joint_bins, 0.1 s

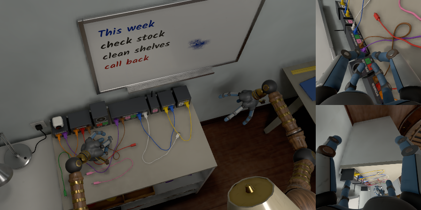R joints 60 57 -68 77 81 -91 -115, 744 -404 95, 9 49 -87, -59 73 35, 195, tips 0 -110 179, 109 0 179, 0 109 179, -109 0 179. L joints 78 47 -76 91 88 -61 -8, 764 386 103, 56 -62 -55, -78 -18 -60, 35, tips 0 27 179, 27 0 179, 0 -27 179, -27 0 179. Torso joints 297. Base. Camera 67 357 1755, 44 -17 -88, -29 -96 4

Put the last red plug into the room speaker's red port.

128 128 128 128 128 128 128 255 128 128 128 128 128 128 128 128 128 128 128 128 123 131 129 123 136 119 116 45 128 128 128 128 128 128 128 128 128 128 128 128 129 128 128 128
